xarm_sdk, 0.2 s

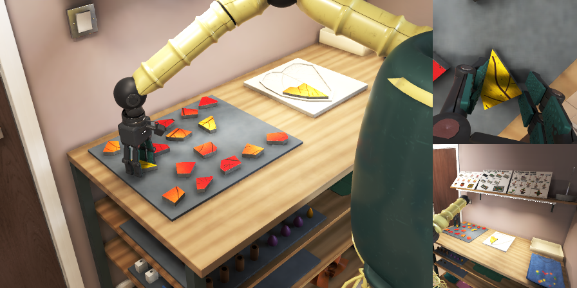R 754 254 35, 0 0 -100, -31 95 0, 54. Base. Camera -217 861 855, 60 -57 -56, -70 -71 -3
arm.set_servo_cartesian([754.5, 253.6, 35.3, 179.8, 0.1, -162.1])
arm.set_gripper_position(409)
base.move(0.0, 0.0, 0.0)

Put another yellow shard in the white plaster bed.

arm.set_servo_cartesian([753.8, 246.3, 58.5, 179.8, 0.1, -162.6])
arm.set_gripper_position(344)
